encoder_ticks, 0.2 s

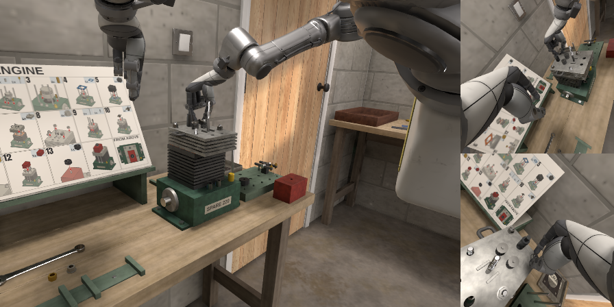R joints 95 51 -99 109 56 -51 77, 696 -70 255, -1 -1 -100, 95 32 -1, 5, tips 16 36 134, 17 66 134, 7 49 68, -11 46 61. L joints 109 79 -106 129 78 -39 45, 595 195 352, 0 0 -100, -81 58 0, 11, tips 15 -31 134, 16 -70 136, 7 -47 80, -11 -44 71. Torso joints 690. Base. Camera 42 512 422, 64 -71 -29, -73 -68 6
3124,2624,918,3289,2689,1471,2921,5,16,36,134,17,66,134,7,49,68,-11,46,61,3289,2946,843,3514,2938,1602,2557,11,15,-31,134,16,-70,136,7,-47,80,-11,-44,71,690,0,0,2048

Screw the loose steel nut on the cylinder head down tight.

3156,2646,876,3249,2874,1674,2543,5,17,36,134,18,65,134,7,48,71,-11,46,62,3287,2945,842,3514,2935,1603,2558,11,15,-31,134,16,-71,136,7,-47,80,-11,-44,71,691,0,0,2048
